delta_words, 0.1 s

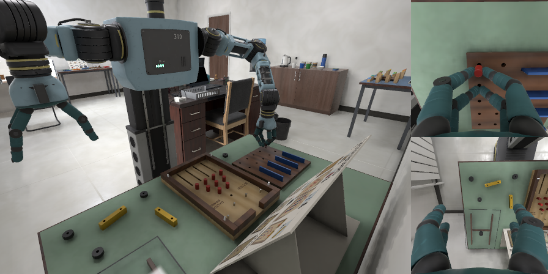R -316 177 384, 0 100 0, 74 0 67, 112, tips 19 -66 131, 19 66 131, -19 66 131, -19 -66 131. L 271 429 868, 1 100 0, 67 0 -75, 8, tips 19 10 131, 19 -14 131, -19 -6 128, -19 6 128. Base. Camera 1256, -1 41 91, 100 2 0

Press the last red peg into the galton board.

R right 0 tipaway 0i500500500r500500500 L left 19 up 37 near 33 tipaway 0 close 8t500488495i500521491m500510495r500489495 B500500500
